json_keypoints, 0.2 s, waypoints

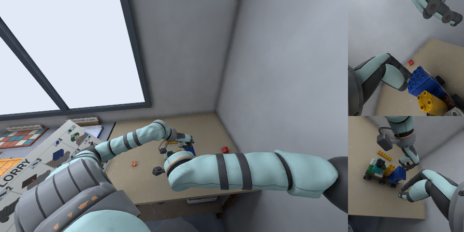R 297 187 170, 0 0 -100, 94 35 0, 0, tips 13 31 105, 14 47 106, 5 36 62. L 412 251 123, 20 -19 -96, -71 65 -27, 0, tips 20 -39 69, 14 -43 105, 6 -37 63. Base. Head 40 35. Camera 104 59 624, 58 52 -63, 64 -77 -5
{"right": {"points": [297.6, 187.2, 289.8, 288.1, 183.6, 169.8, 306.8, 190.5, 169.8], "thumb": [13.2, 30.9, 104.6], "index": [13.8, 47.4, 105.8], "middle": [5.1, 36.2, 62.4]}, "left": {"points": [388.4, 273.9, 238.4, 405.4, 257.8, 120.3, 419.6, 244.9, 125.8], "thumb": [20.2, -39.2, 68.9], "index": [14.4, -42.9, 105.5], "middle": [5.5, -37.1, 63.4]}, "base": [0.0, 0.0, 0.000], "head": [0.698, 0.612]}

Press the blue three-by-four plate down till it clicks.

{"right": {"points": [297.6, 187.2, 289.8, 288.1, 183.5, 169.8, 306.9, 190.5, 169.8], "thumb": [13.0, 30.2, 105.0], "middle": [5.1, 36.2, 62.5]}, "left": {"points": [388.6, 273.1, 236.7, 405.9, 257.2, 118.6, 420.1, 244.2, 124.1], "thumb": [19.8, -38.7, 68.4], "index": [14.7, -41.1, 105.3], "middle": [5.4, -36.6, 62.0]}}
